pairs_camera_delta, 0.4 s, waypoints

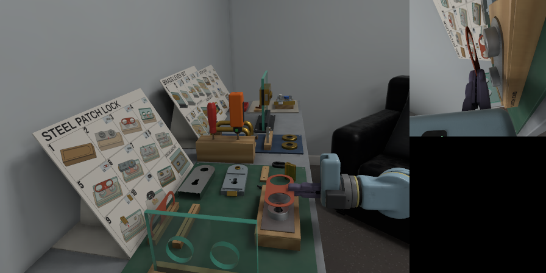R 193 115 615, -96 3 29, 13 94 32, 0. Base. Camera 403, -8 -94 -34

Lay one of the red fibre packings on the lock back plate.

position x=+0 y=+19 z=+7 rotation rx=+0.1 ry=-0.4 rz=+0.0 grip=-1 | base forward=+0 left=+0 turn_left=+0.0
